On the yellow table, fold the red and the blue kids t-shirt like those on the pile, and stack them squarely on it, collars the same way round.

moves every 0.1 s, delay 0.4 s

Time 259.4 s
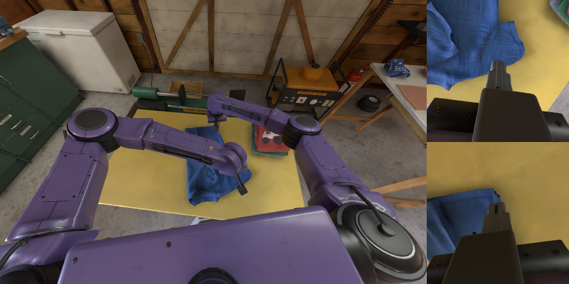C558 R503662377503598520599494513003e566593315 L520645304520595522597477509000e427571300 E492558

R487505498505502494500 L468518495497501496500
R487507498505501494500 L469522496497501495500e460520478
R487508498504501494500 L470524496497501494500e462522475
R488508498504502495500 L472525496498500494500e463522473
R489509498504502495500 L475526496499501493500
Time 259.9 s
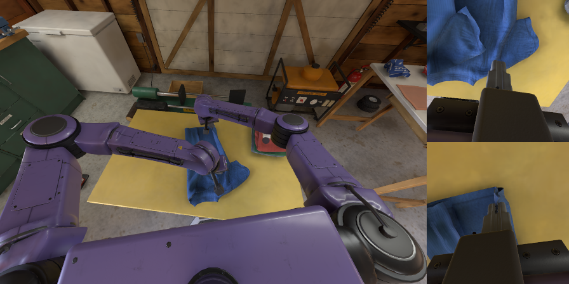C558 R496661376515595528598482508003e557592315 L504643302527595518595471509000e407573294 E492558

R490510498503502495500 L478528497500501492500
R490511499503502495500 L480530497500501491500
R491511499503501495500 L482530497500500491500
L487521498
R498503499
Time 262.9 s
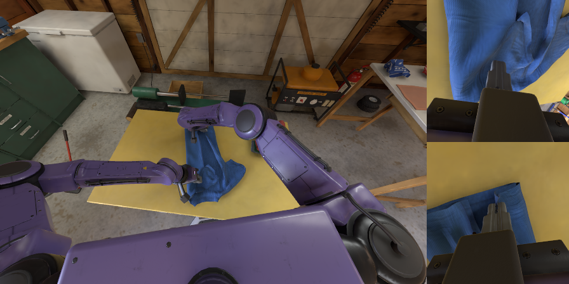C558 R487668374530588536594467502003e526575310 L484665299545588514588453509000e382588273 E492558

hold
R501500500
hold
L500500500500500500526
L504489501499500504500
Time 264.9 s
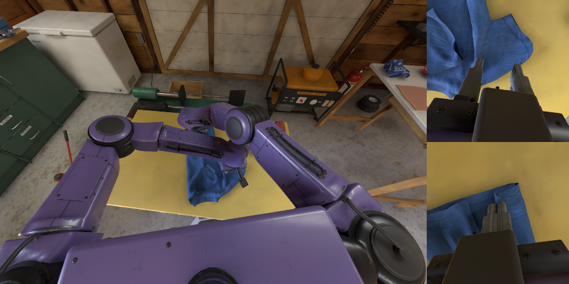C558 R487669374530588536594467501003e520572306 L522657309507599512599492513044e435578301 E492558

L505504502e506503498
Le500501500
hold
hold
L500502500
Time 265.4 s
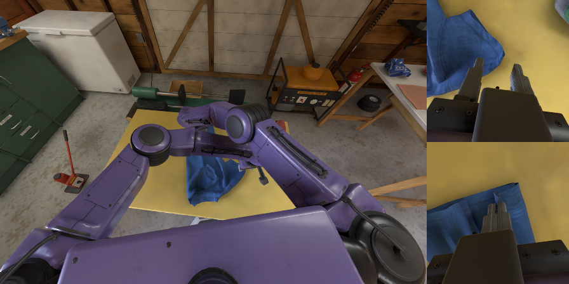C558 R487668374530588536595467501003e519571306 L537663313498599513599500514044e458583297 E492558

L499510502
L497518503
L498519503
L499516501
L500510500
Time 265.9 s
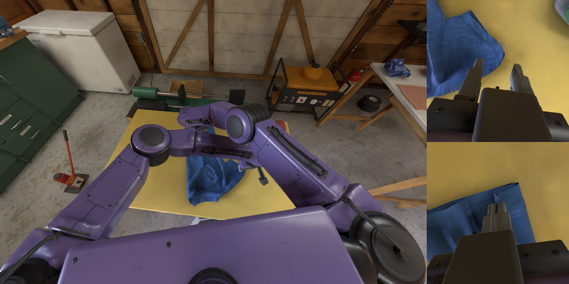C558 R487668374530588536594467501003e520571306 L537664313498599514599500514044e458583297 E492558

L500507500e500507498
hold
hold
hold
L500501500
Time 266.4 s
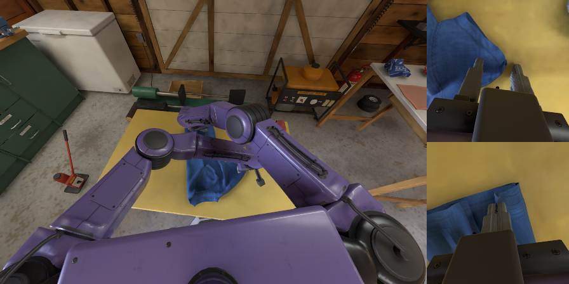C558 R487668374530588536594467501003e520571306 L536670314498599514599500514044e459586296 E492558

hold
L500501500500500500495
hold
L500501500500500500494
hold
hold
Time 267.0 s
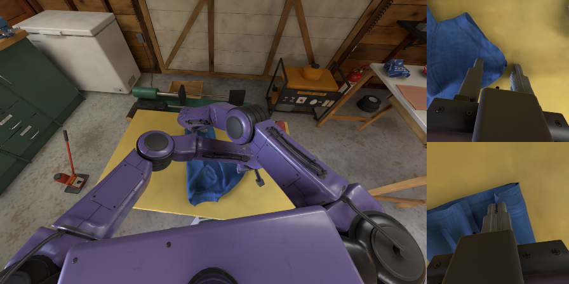C558 R487668374530588536594467501003e520572307 L536672314498599514599500514039e459588296 E492558

hold
L500501500500500500494
hold
L501501500500500500494
hold
L501501500500500499495
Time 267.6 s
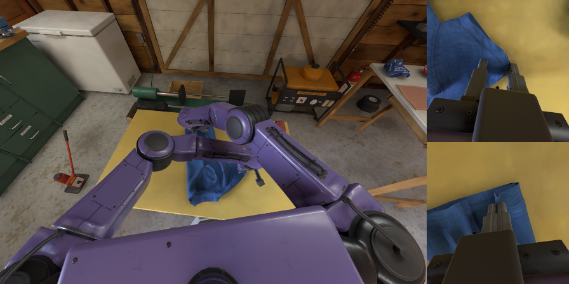C558 R487668374530588536594467501003e520572307 L536672314498599513599500514027e459588296 E492558

hold
hold
hold
L500501500500500500494
hold
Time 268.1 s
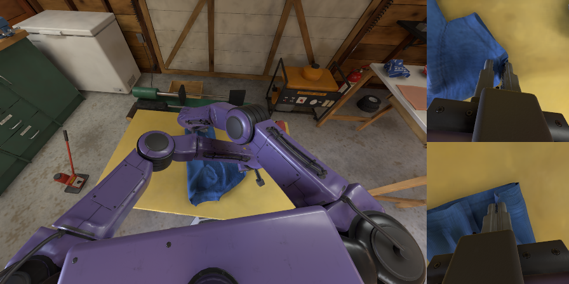C558 R487668374530588536594467501003e520572307 L536672314498599513599500514016e459588296 E492558

L500501500500500500495
L500501500500500500495
hold
hold
hold
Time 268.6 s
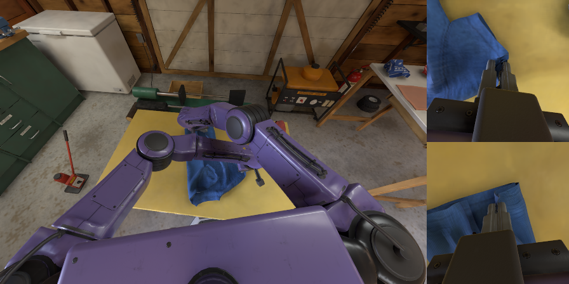C558 R487668374530588536594467501003e520572306 L536672314498599513599500514003e459588296 E492558

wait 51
L499493497501501498500
L497484495502501497500
L495478494503501496500
L495477494503500496500e484485507
L495477493502500496500e483487506
L496478494502501496500e484489505
L497485497
hold
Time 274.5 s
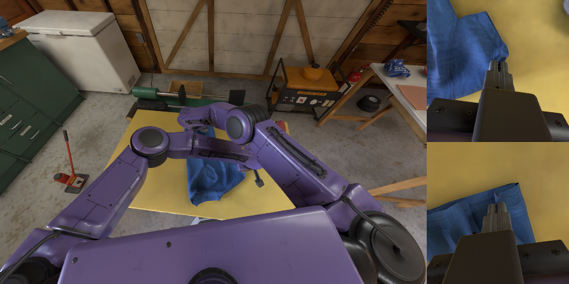C558 R487668374530588536594467501003e520572306 L535666313502599516599496513003e454583298 E492558

L500499499
hold
hold
hold
hold
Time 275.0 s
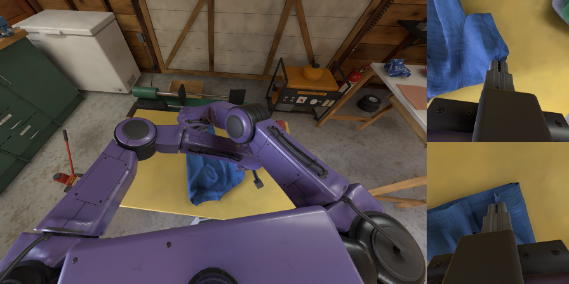C558 R487667374530588536594467501003e520571306 L534658311507598518599491512003e450579299 E492558

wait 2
L494490496501501495500
L488481493503501491500
L482475491504502487500e457490504
L480476491504502487500e453492502
L479479492503503488500e455497499
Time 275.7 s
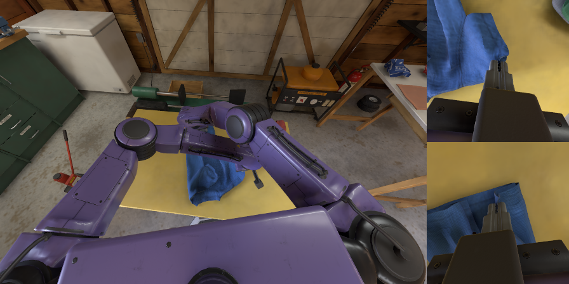C558 R487667374530588536594467501003e520571306 L534658311506598518599491512003e450579299 E492558

L478482492502502489500
L476482493501502491500
L472485493499501492500
L470487494499501494500e456499489
L470490494498501494500e456503486
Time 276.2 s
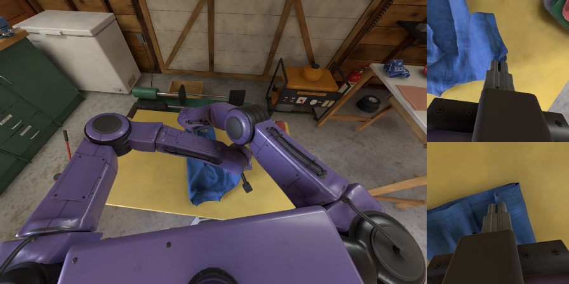C558 R487668374530588536594467501003e520572307 L527650307524594523596474508003e433576301 E492558

L470496494498501495500
L471502495497501496500
L471509495497501498500
L471514496497500498500
L471518496497500498500e470512480
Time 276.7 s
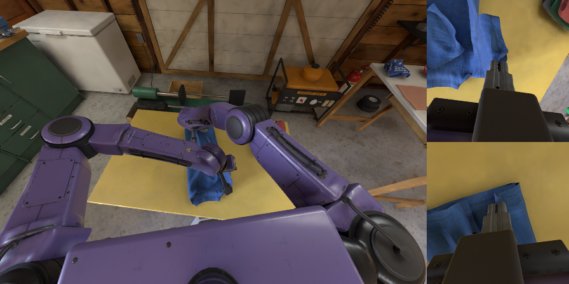C558 R487668374530588536594467501003e520572306 L513643304537590522592461506003e408576295 E492558

L472521496497500498500e471514479
L474522496497500498500e475515479
L476522496497500498500
L478523497
L479525497499500498500
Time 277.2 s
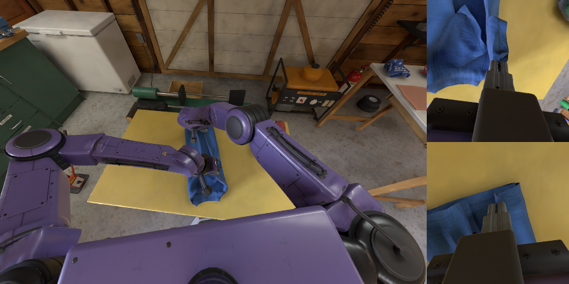C558 R487668374530588536594467501003e520572306 L499648302541589517590457507003e394580286 E492558

L481527497
L482527498500500498500
L488519498
hold
hold
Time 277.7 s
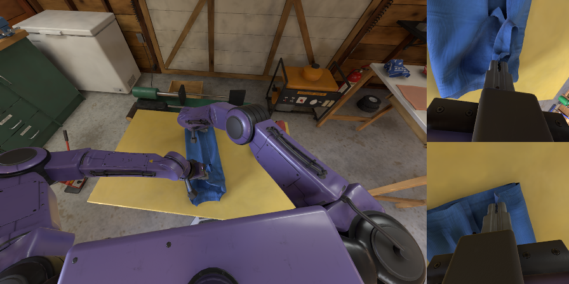C558 R487668374530588536594467501003e520572306 L489659300544589515589454508003e385585277 E492558

hold
hold
hold
hold
L501499500
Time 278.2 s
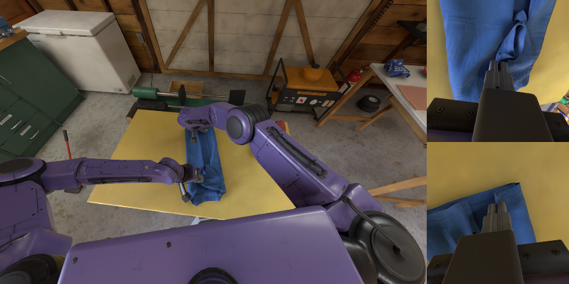C558 R487668374530588536594467501003e520572306 L485665300545588514588453509003e383587275 E492558

hold
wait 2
R498500500 L498502500500500499500
R496501499 L496504499500501498500
R495502499 L494506499
R494502499e501508501 L494505499500500498500
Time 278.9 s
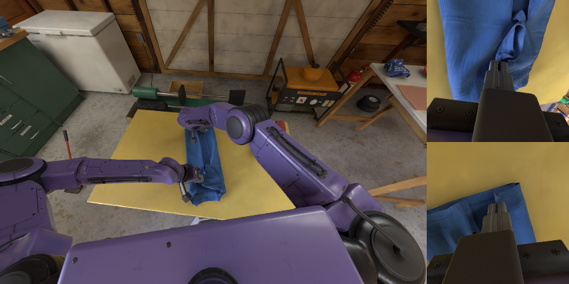C558 R487668374530588536594467501003e520572306 L485664300545588514588453509003e383587275 E492558

R494501499e502509502 L495505499500500498500e496503494
R495502499e502508501 L496505499500500498500e495505492
Re501504500 L497503500
hold
hold
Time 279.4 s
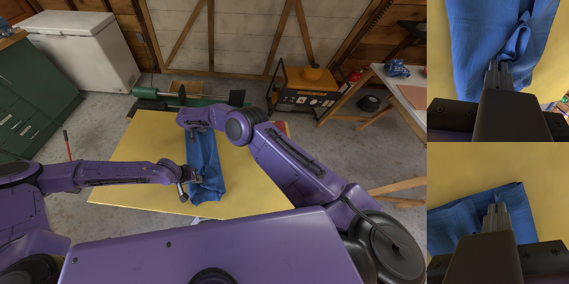C558 R485668374530588536594467501003e520574306 L483666299548587514587451508003e381587272 E492558

hold
hold
hold
hold
hold
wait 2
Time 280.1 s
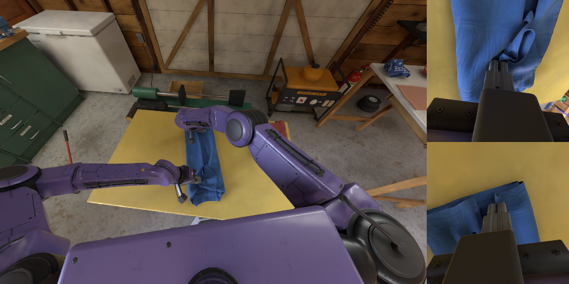C558 R484669374530588536594467501003e520576306 L482667299549586514586450508003e380589271 E492558

hold
hold
hold
hold
R500500500500500500522 L500500500500500500521
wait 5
R499498499 L498497500
R496487498501499502500 L491487499
R493476497501498504500e513476508 L484479498
R494471496501495504500e520471510 L482477497501503501500
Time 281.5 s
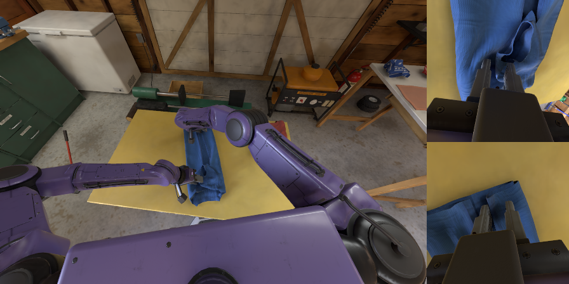C558 R484669374530588536594467501024e520576307 L482667299549586514586450508024e380589271 E492558

R497475494499492504500e523473510 L484481496502506503500
R504481492496487503500 L487485497503511505500
R511485490493484501500 L488488498503514506500
R518487486492482500500 L489490499503516507500
R522488482492482500505 L489491499503516507505
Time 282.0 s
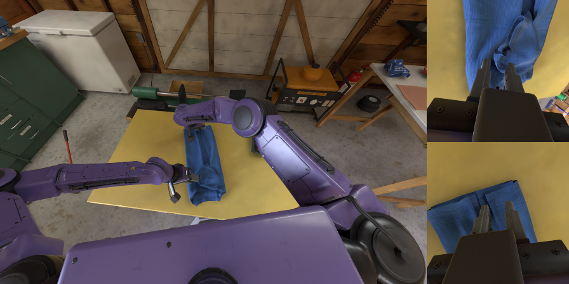C558 R482661373525589538596471505025e524568309 L477660299548586514587450506024e376584267 E492558

R526489479491482501500 L489492498504516507500
R529490477491482501508 L490492498504515507509
R530491475491482501500e546480502 L491493499504515507500e500495500
R530492473492482500509e546484500 L492494500504516507508
R530493472492482500500 L492495500504516507500
